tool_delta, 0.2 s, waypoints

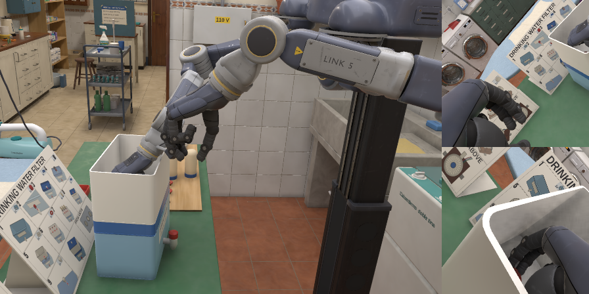R -212 537 912, 0 100 0, -88 0 -47, 25, tips 16 27 124, 24 67 125, 6 67 125, -10 42 57, -21 41 52. L -36 270 646, 0 100 1, 97 0 -25, 20, tips 15 -30 124, 24 -65 126, 6 -65 126, -10 -40 66, -21 -39 59. Base. Camera 740, 2 37 93, 100 -6 0

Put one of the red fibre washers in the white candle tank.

R497501502500500500485t500507499i500497499m500497499r500500501l500500500 L500500500500500500501t500500500i500500500m500500500l500500500 B500500500
